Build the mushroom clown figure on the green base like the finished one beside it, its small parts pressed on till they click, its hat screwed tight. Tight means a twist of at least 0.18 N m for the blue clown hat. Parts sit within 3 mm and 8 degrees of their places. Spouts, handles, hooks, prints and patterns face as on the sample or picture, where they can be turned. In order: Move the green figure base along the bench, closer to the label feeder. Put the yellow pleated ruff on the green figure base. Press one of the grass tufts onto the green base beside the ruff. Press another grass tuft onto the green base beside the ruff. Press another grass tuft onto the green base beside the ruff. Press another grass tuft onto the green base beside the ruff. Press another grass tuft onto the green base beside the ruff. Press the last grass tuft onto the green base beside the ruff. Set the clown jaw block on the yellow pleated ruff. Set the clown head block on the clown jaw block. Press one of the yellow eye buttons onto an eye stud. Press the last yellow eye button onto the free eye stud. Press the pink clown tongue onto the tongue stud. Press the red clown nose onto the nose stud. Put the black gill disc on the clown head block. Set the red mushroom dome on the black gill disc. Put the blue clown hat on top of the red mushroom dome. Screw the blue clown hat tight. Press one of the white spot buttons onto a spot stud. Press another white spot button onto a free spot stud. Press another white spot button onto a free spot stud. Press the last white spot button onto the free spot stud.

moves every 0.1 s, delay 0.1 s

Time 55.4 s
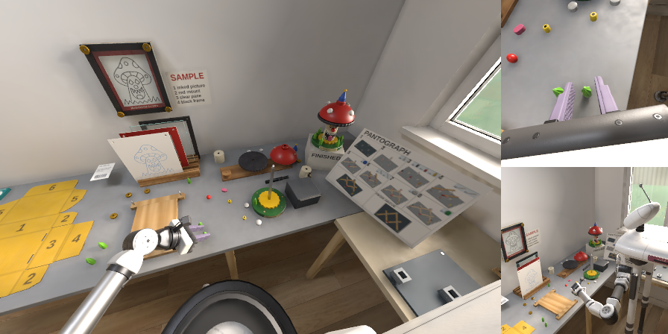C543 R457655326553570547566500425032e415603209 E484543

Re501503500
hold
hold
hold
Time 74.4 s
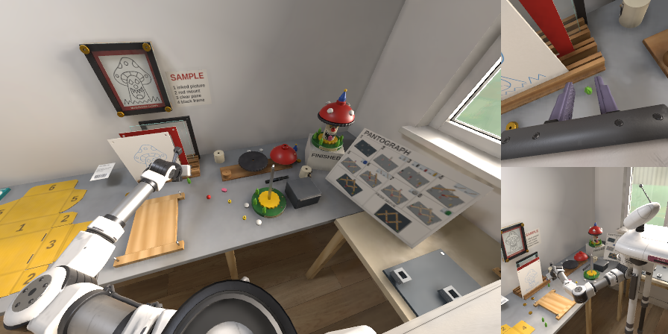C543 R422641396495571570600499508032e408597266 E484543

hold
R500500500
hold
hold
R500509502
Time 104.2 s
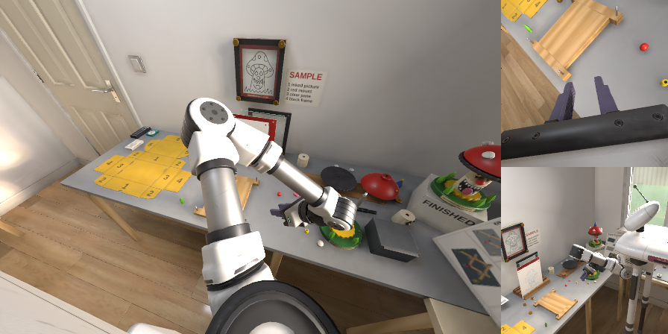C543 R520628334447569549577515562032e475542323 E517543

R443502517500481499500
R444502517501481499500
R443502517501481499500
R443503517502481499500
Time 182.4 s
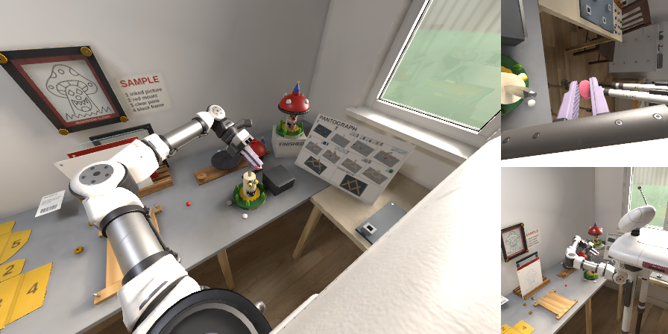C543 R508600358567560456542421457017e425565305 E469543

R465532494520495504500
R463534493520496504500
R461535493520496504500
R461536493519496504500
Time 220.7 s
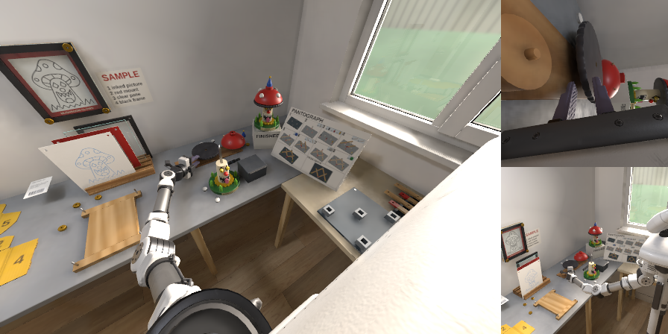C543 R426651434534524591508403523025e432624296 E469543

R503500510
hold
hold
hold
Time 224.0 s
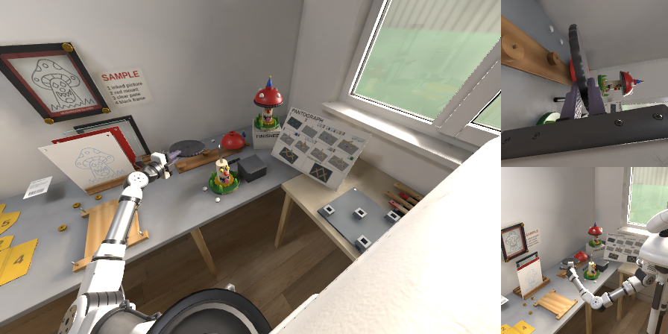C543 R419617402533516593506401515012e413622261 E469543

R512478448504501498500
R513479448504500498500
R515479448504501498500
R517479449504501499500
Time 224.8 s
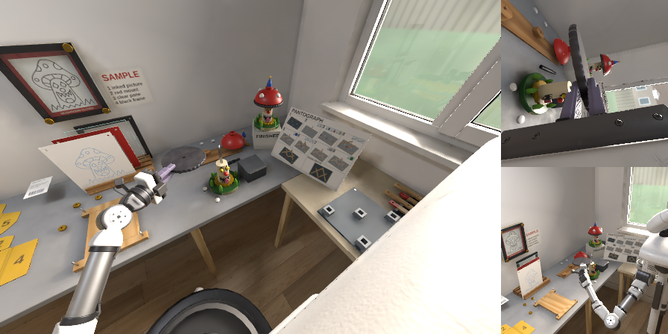C543 R431602361534507594502400506012e416626223 E469543

R543488479505501498500
R544491494504501499500
R538495505
R527498508502501500500
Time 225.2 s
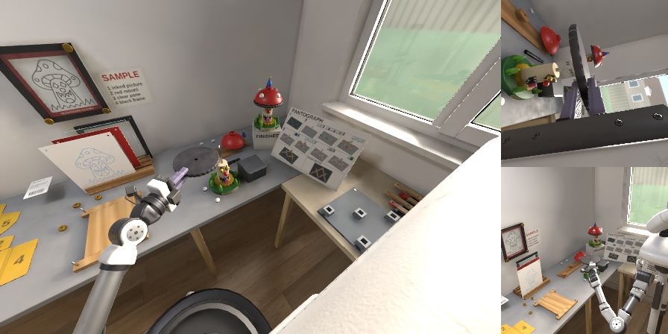C543 R447598354535501594500400501012e420627213 E469543

R514499506
R505500503
hold
hold
hold
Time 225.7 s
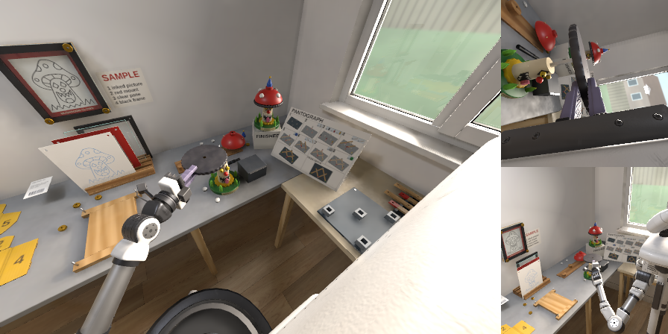C543 R453598356536500593500400500012e419627216 E469543

R503499509
R507499519501499500500
R510499528
R511499531
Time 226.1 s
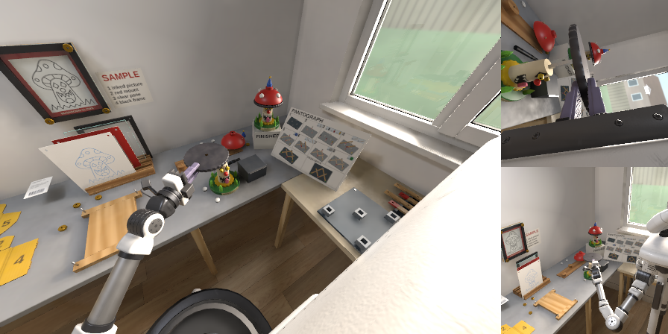C543 R454598360535500594501400500012e418628220 E469543

R511498533
R512499533
R511499532500499500500
R511500530e504507535
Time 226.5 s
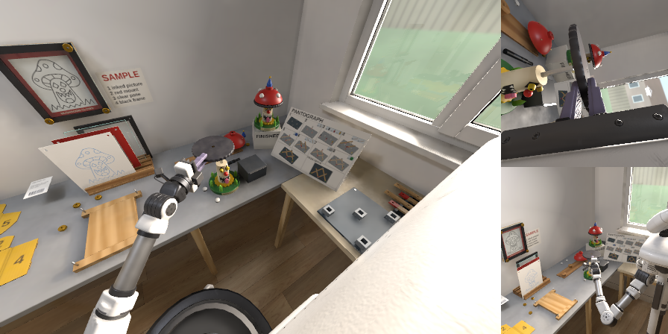C543 R459597373535500594500400500012e419633236 E469543

R508503522e503504524
R505508513
R502510505
R500511502
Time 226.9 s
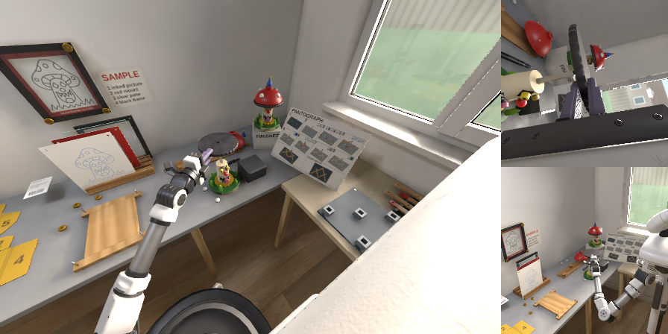C543 R462599381534500594500400500012e420636246 E469543

R500511500
R500511499
R500510499
R500510500
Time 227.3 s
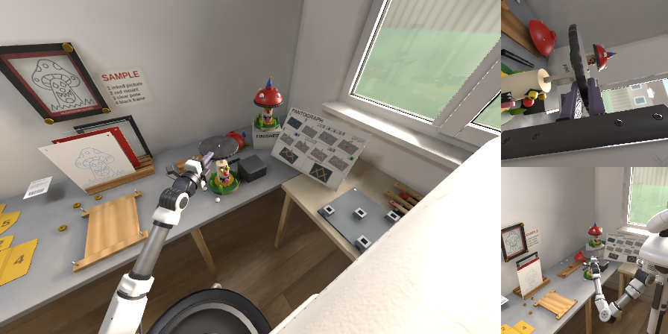C543 R462604381534500594500400500012e422638245 E469543

hold
R500503500
hold
hold
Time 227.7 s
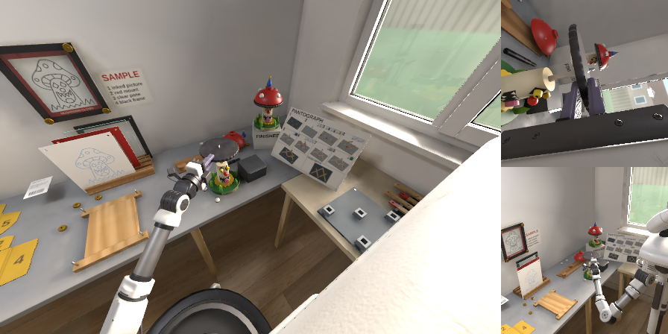C543 R462606381534500594500400500012e422638244 E469543

hold
R500508500
R500518500
R500527500e500500491
R500530500e498498491
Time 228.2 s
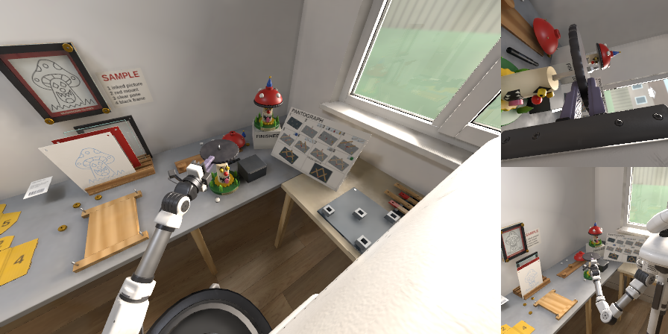C543 R462609381534500594500400500012e423639243 E469543

R500529500
R500525500
R500518500
R500512500
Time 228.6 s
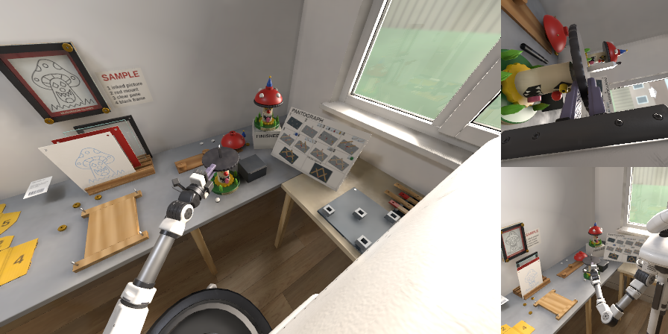C543 R462619382534500594500400500012e422638240 E469543

R500509500
R500507500
R499506500
hold
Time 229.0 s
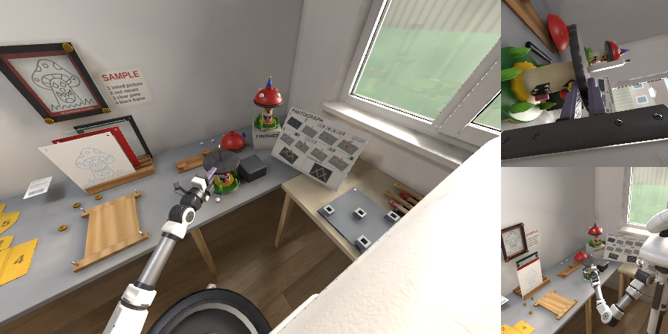C543 R462624382534499594499400499012e422638239 E469543

R500505500
hold
hold
R500503500497501501512
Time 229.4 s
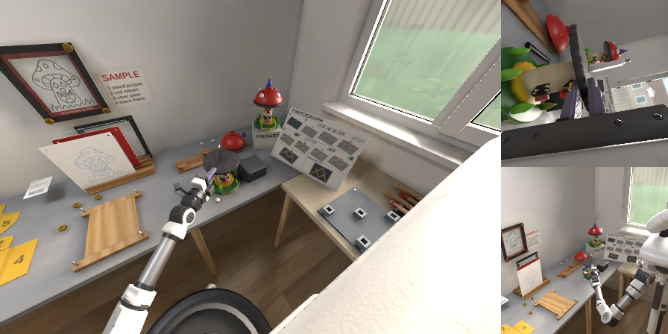C542 R462624382534498594499400498012e422638239 E469543

R500502500
R500501500
hold
hold
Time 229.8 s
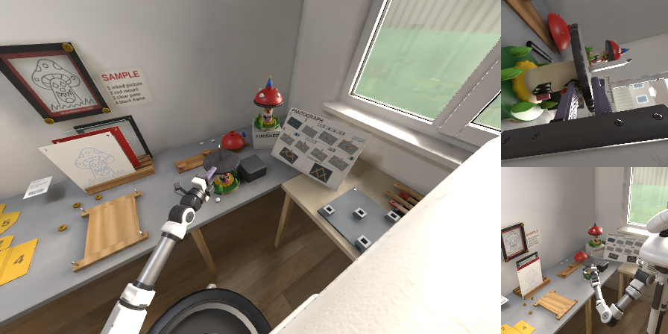C543 R462624382534500594500400500024e421637239 E469543

hold
hold
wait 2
R496500490
R493500480
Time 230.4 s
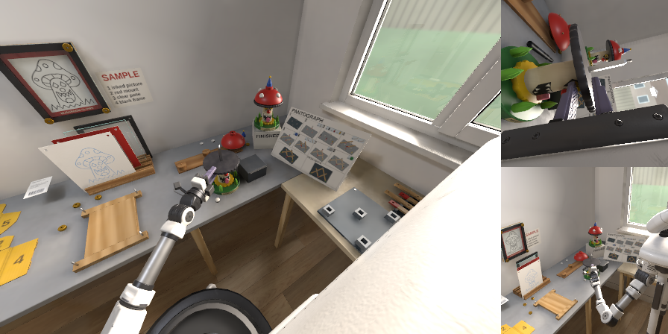C543 R462624382535500594500400500024e421637239 E469543

R489495470e488478469
R488489467e485471466
R487476465e485467465
R487465466500500500500e486465466
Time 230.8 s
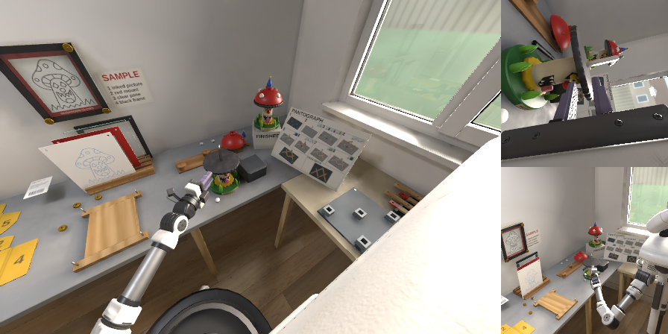C543 R458623371534500594500400500024e417630228 E469543

R488458467e487460468
R489458469e486452469
R490461472e486444472
R491466475e494458474
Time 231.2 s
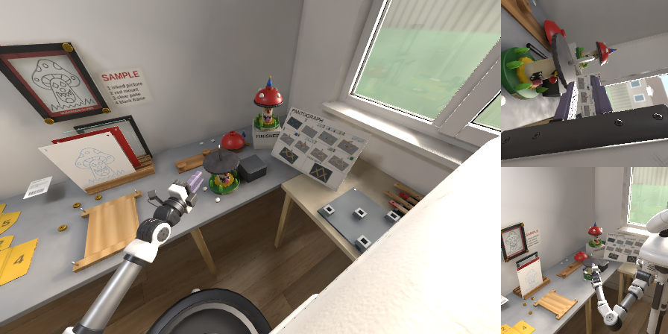C543 R453608358534501594500400501024e412615215 E469543

R491467476e506485474
R491464473e516508473
R490459470501500500500e519513473
R489457468e519509474
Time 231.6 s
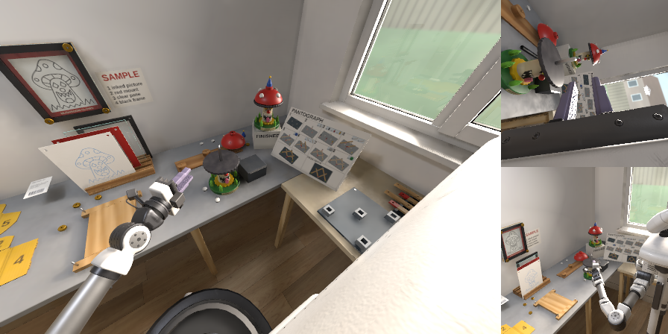C543 R449594348534501594501400501024e413605204 E469543

R489458468e517505477
R490460470e514503481
R490465474
R493472480
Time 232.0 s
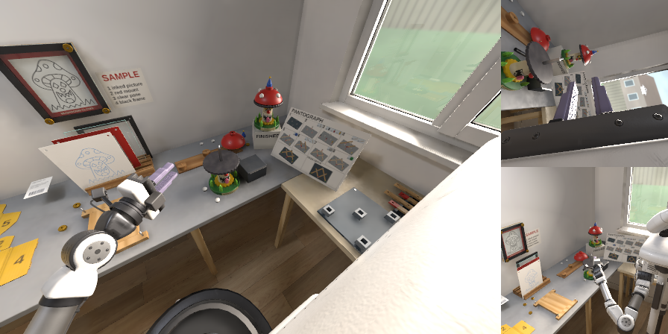C543 R445578335534501594501400500024e420607194 E469543

R495481486
R498491493
hold
hold
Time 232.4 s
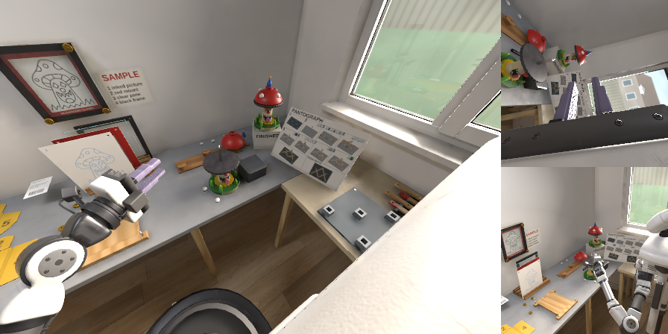C543 R443569329534501594501400500024e422606191 E469543

hold
B504500497
B512498491
B524495482
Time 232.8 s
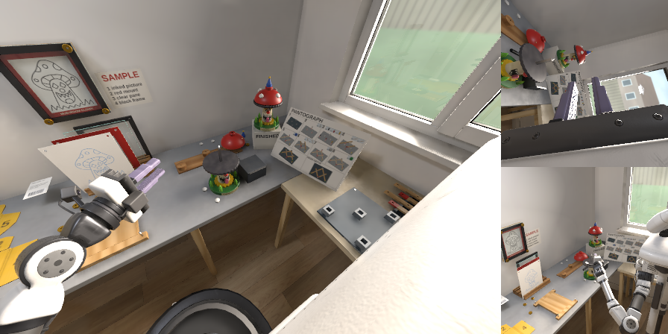C542 R443569329534500594501400500024e422607191 E469543

B535492473
R500501502 B546489464
B554487457
B561485452
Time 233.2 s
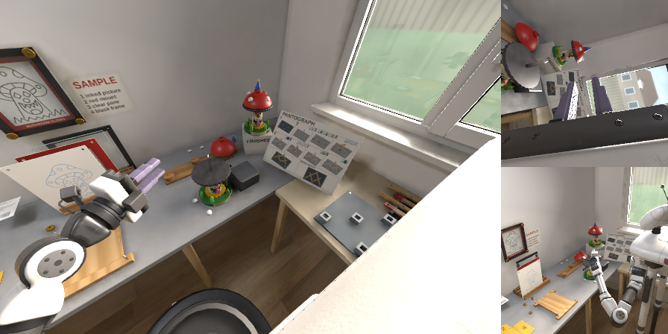C542 R443569329534500594501400500024e423607187 E469543

B566483448
B569482445
B571482444
B570482444
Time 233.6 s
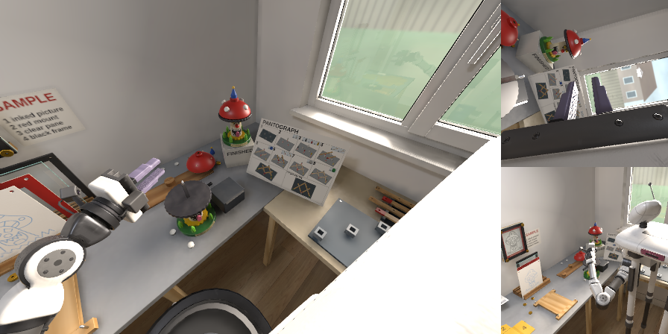C543 R443569329534500594501400500024e423607186 E469543

B567483446
B562484450
B556486456
B549488462
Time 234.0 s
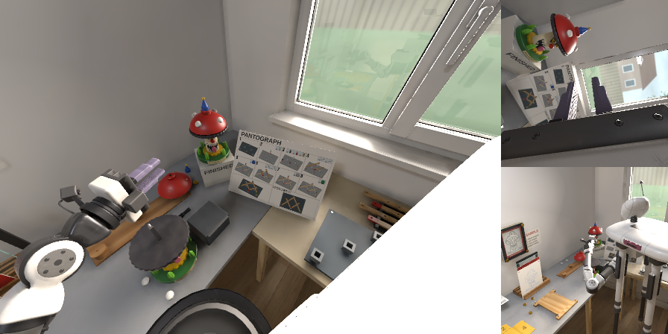C543 R443569329534501594501400500024e423607187 E469543

B539491469
B528494477
B516497487
hold
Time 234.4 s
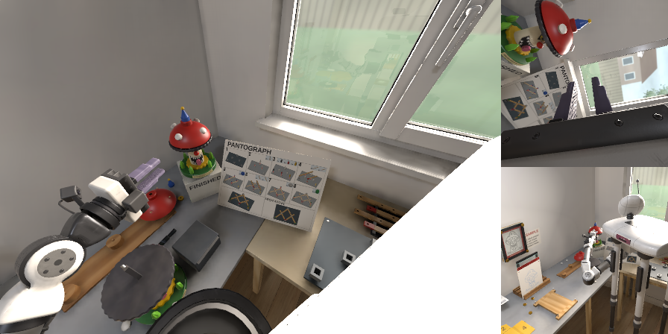C543 R443570329534501594501400500024e422607189 E469543

hold
hold
hold
hold
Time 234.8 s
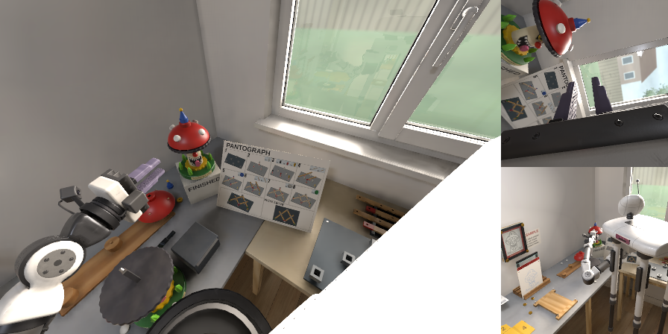C542 R443569329534500594501400500024e422607191 E469543

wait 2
E505500
E525500
E557500
E593500
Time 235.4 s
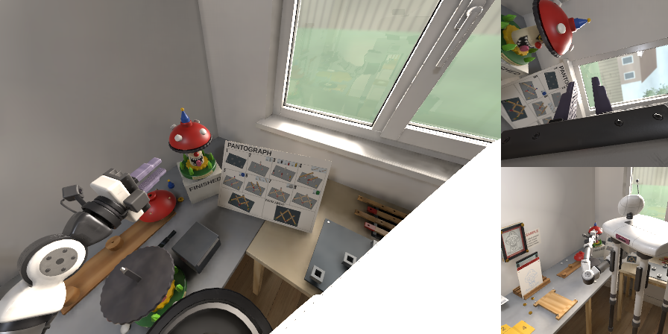C543 R445569330536500593501400500024e421607193 E470543

E622500
E637500
E634500
E614500
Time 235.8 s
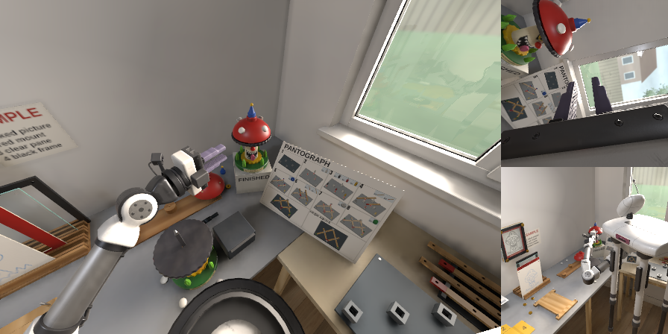C543 R490569343571500571501400500024e413607227 E494543

E580500
hold
hold
hold
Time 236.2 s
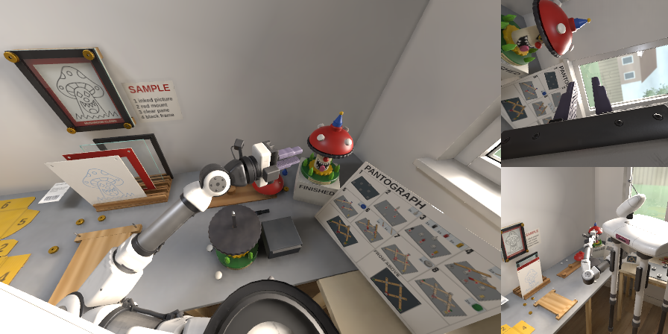C543 R536569337593500538501400500024e420607261 E517543

hold
hold
hold
R500500500500500501532
R500501501499500503500
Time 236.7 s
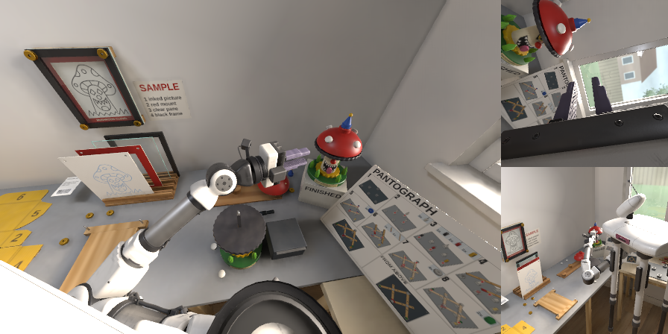C543 R538569336594500535501400500024e420607262 E518543

R500503503497500507500
R499508507496500511500
R498512511495500515500
R498516516494501517500
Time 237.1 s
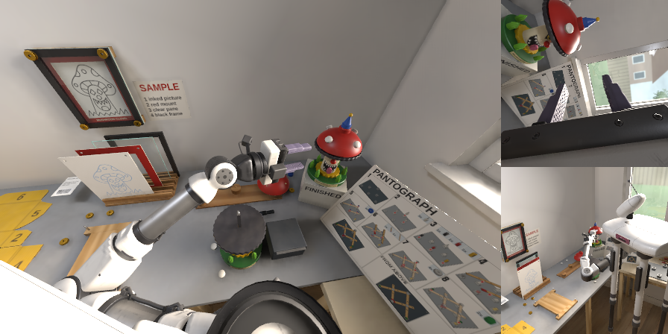C543 R538571338593510535509400503055e419599264 E518543

R498518519493501518500
R497520522493500518500
R497522524493500519500
R497523525494500519500
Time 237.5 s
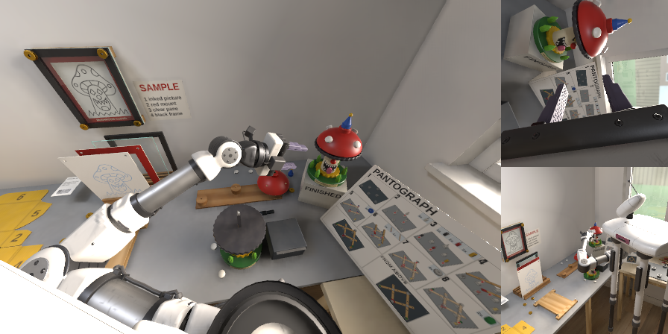C543 R537579346587538532536407512056e418582271 E518543

R496524526493500518500
R495525527493500518500
R495525527493500518500
R495525527494500519500
